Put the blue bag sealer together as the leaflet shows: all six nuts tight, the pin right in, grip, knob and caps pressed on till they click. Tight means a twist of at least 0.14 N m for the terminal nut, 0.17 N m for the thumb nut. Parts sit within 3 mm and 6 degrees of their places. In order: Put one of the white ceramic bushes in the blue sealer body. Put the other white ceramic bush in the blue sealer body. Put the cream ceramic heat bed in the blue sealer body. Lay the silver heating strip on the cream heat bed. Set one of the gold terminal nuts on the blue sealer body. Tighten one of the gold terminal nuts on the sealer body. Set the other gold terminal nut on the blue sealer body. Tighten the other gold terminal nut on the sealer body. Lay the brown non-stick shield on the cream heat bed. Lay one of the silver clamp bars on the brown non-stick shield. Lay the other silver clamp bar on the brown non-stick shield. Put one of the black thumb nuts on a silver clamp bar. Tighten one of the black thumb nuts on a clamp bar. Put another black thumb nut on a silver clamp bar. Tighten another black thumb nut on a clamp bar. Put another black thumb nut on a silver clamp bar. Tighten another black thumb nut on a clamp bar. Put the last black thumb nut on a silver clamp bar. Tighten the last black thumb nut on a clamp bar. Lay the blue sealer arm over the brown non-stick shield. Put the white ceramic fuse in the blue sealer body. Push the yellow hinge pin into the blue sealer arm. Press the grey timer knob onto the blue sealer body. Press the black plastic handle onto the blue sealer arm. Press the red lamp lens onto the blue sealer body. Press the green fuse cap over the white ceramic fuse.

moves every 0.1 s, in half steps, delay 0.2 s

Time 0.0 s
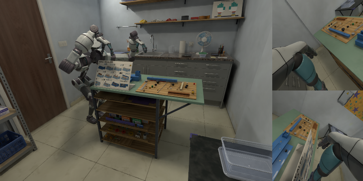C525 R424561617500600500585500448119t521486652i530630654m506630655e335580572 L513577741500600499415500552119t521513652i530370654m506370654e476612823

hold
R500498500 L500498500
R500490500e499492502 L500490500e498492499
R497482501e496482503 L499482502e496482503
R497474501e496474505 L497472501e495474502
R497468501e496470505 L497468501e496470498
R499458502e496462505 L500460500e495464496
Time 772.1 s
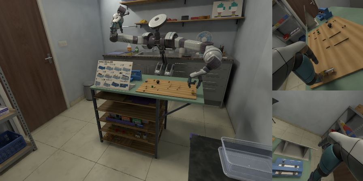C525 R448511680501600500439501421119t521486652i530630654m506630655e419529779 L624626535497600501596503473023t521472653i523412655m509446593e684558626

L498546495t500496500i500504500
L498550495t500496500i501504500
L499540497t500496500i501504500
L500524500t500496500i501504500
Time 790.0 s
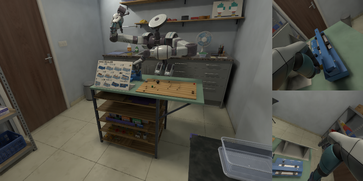C525 R448511680501600500439501421119t521486652i530630654m506630655e419529779 L499620639497600499598503479000t519448652i525436655m508445580e636559609

L499500497t504484493i504519492m500499497
L496500489t503491496i503511496m500499497
L495500488t501499499i498504499m500499497
L500500496t501505501i494498500m501500500
Lm500501505
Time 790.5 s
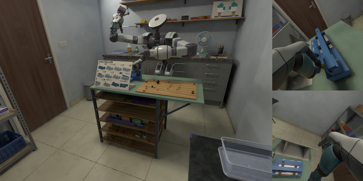C525 R448511679501600500439501421119t521486652i530630654m506630655e419529779 L498620638497600499598503479000t520445651i533438655m508444576e636559609

Lm500502507
Lm500501506
Lm500501504
L498500499m500500503
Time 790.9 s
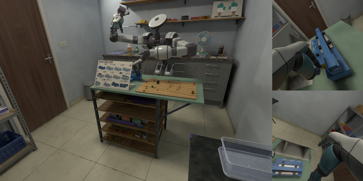C525 R448511680501600500439501421119t521486652i530630654m506630655e419529779 L498620637497600499598503479000t518450652i527435655m509445580e636559609

hold
Lm500500501
hold
hold
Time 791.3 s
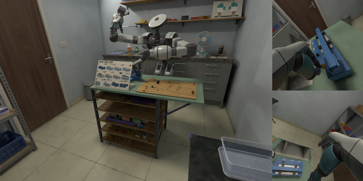C525 R448511680501600500439501421119t521486652i530630654m506630655e419529779 L498620637497600499598503479000t519451652i527435655m509445584e636559609

Lt502501500i500499501m500500501
Lt501508501i499492502m500500504
Lt501515501i498482502m500500507
Lt501516501i497482500m500500507
hold
Li498496498
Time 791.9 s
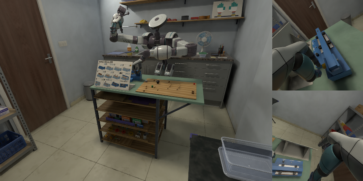C525 R448511680501600500439501421119t521486652i530630654m506630655e419529779 L498620637497600499598503479006t520461653i526423657m509445590e636559609

Lt500501500
hold
L500492500t500499500
L500474500
L504452497i499500500
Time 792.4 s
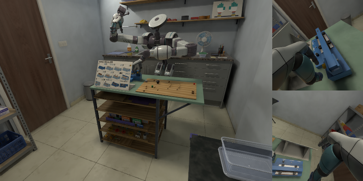C525 R448511680501600500439501421119t521486652i530630654m506630655e419529779 L498620637497600499598503479017t521468653i523416655m509445593e636559609

L512428493
L534424481e536462504
L565444463e570470512
L586472453e589488519
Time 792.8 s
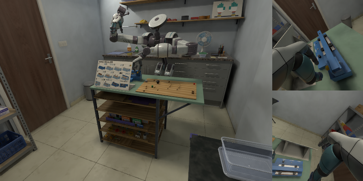C525 R448511680501600500439501421119t521486652i530630654m506630655e419529779 L499611637497600499598503479016t521468653i523416655m509445593e638556609

L586490451e585498522
L571498459e568500520
L549502473e550500516
L528502485
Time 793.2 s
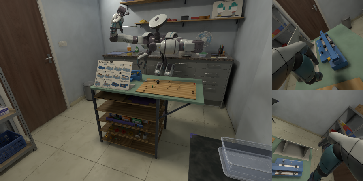C525 R448511680501600500439501421119t521486652i530630654m506630655e419529779 L515602628496600499598504479016t521467653i523416655m509445593e654551613

L512502495
hold
hold
Lt500499500
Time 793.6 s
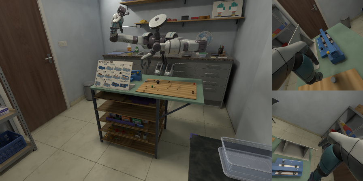C525 R448511680501600500439501421119t521486652i530630654m506630655e419529779 L522603624496600499598504479016t521467653i523416655m509445593e662552615

Lt500500501i500499501
Lt500509502i500489502m499500509
Lt500526503i503475503m498486538
Lt501536500i507465500m497454556
Lt501535497i509473497m500431546
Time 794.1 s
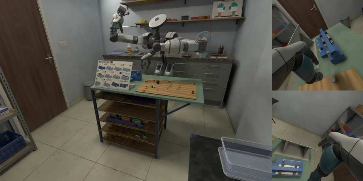C525 R448511680501600500439501421119t521486652i530630654m506630655e419529779 L522603624496600499598503479020t521469654i523412656m509446595e662552615

Lt500523496i508480496m502441521
Lt500511497m503469503
Lm502488499
Li501497499
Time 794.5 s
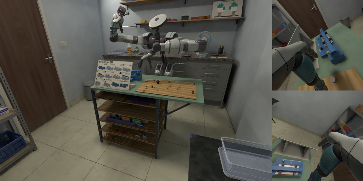C525 R448511680501600500439501421119t521486652i530630654m506630655e419529779 L522603624497600499598503479110t521510653i531379656m507381655e661552615

Lm500498500
Lt500497501i500501500m500501500
L501510498500504500500t500491501i500504500m500505500
L501526498501510498500t500488501i500506500m500508500
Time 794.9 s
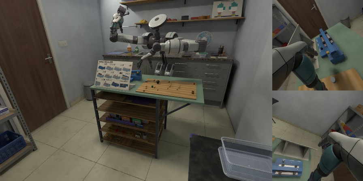C525 R448511680501600500439501421119t521486652i530630654m506630655e419529779 L522603624496600499598503479119t522514652i534372654m509370654e661552615

L503548499501518498500t500487501i500506499m500510500
L504568497499528497500t499489500i500506498m500510500
L504580495500532496500t499489500i500506499m500511500e480530495
L504578497500532496500t500489500i500508500m500511500e474528494
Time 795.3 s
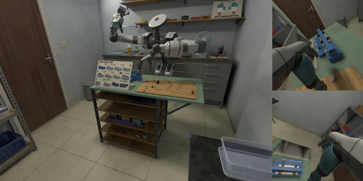C525 R448511680501600500439501421119t521486652i530630654m506630655e419529779 L522608624497600500596503472101t522501653i533381656m509378654e660554615

L503564499501526498500t500489500i500510500m500511500e478526496
L502544501501518498500t500489500i500511500m500510500e486518497
L503522499t500490500i501510500m500510500
L501508498t500491500i501510500m500511500
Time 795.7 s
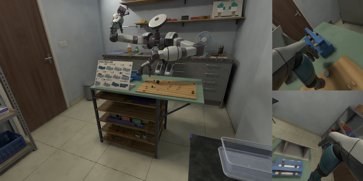C525 R448511680501600500439501421119t521486652i530630654m506630655e419529779 L523624623499600500587501451076t521488653i533391655m509392654e656561614

L500502500500502500500i500510500m500511500
Lt500499500i500505500m500505500
L500500500t500498500i500505500m500503500
Lt501495499m500502499
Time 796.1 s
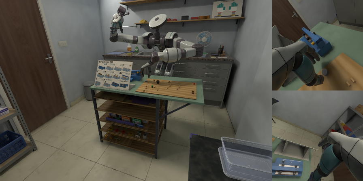C525 R448511680501600500439501421119t521486652i530630654m506630655e419529779 L523627623500600500585500447049t521476653i534406655m509407654e655562614

Lt501500500i500502500m500502500
L502508501t500498500i500504500m500504500
L504524502t500497501i500505500
L505542503i500505500m500504500
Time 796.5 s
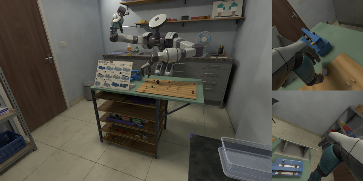C525 R448511680501600500439501421119t521486652i530630654m506630655e419529779 L523627623500600500585500447044t522473653i534409655m509409654e655562614

L506554505t500496500i500505500m500504500
L505552504t499495500i500505500m500504501
L503540504t499495500i500505500m500504501
L502520501t500495500i500505500m500505500
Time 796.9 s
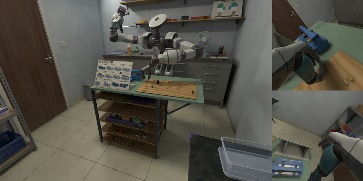C525 R448511680501600500439501421119t521486652i530630654m506630655e419529779 L524635624500600500585500447035t522470654i534415655m509414654e655565614

L501508503t500495500i500505500m500506500
Lt500495500i500505500m500506500e501492498
Lt500494500i500505500m500506500
Lt500497499i500501500m500502499
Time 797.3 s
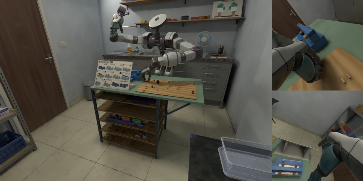C525 R448511680501600500439501421119t521486652i530630654m506630655e419529779 L525640624500600500585500447024t521465654i534421655m509420655e655568615

Lt501491497i499503499m500504498
Lt502484496i499506498m500506497
Lt502481494i498508497m500508496
Lt502482495
L498488499m499509497
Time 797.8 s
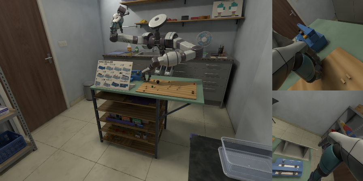C525 R448511680501600500439501421119t521486652i530630654m506630655e419529779 L525640624500600500585500447020t521463653i534424655m509422655e655567614

L498470499i499508498
L496444500498498499500
L490420502
L474406507500496500500e487464491
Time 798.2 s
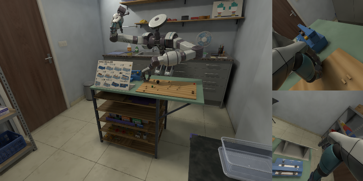C525 R448511680501600500439501421119t521486652i530630654m506630655e419529779 L525636624500600500585500447018t521462653i534424655m509423655e655565614

L452404516502492501500e462462486
L426422524500490500500e438468481
L405448529500488500500e417478479
L392476534500484500500e402486481
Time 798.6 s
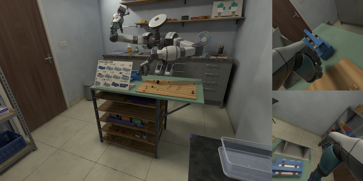C525 R448511680501600500439501421119t521486652i530630654m506630655e419529779 L519619626500600500587500450018t521462653i534424655m509423655e652559613

L387492536500484500500e396492485
L388502537499484502500e393496490
L388508537499484502500e395500495
L387506536499484502500e393496501
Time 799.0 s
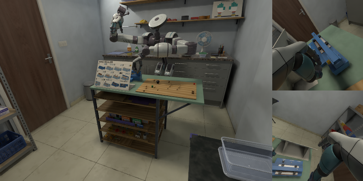C525 R448511680501600500439501421119t521486652i530630654m506630655e419529779 L498612633501600500592499460018t521462653i534424655m509423655e632555609

L388506538499484502500e390496506
L388508538498484504500e392498512
L388508537498484504500e394500517
L388508537499484502500e391498522
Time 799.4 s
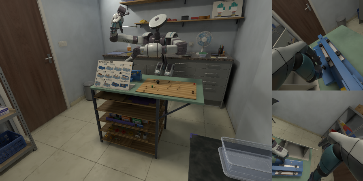C525 R448511680501600500439501421119t521486652i530630654m506630655e419529779 L474613641501600501596499471018t521462653i534424655m509423655e608554609

L387508536497482501500t501483495e390498529
L388512537497482501500e394502535
L388514537498484504500e396504540
L413536528498488504500e418516535
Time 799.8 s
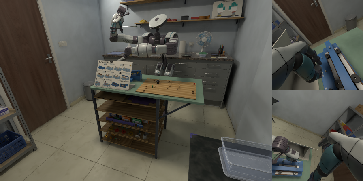C525 R448511680501600501439501421119t521486652i530630654m506630655e419529779 L450614649501600501598499483018t521462653i534424655m509423655e584554614

L449564517e455536524
L480570504498496504500e480538513
L496554498
L503532499
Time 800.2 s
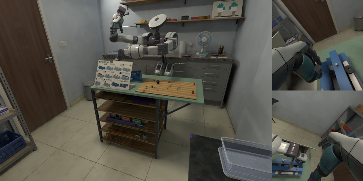C525 R448511680501600500439501421119t521486652i530630654m506630655e419529779 L431621655501600501600499491018t521462653i534424655m509423655e566557621

hold
L500502500
hold
hold
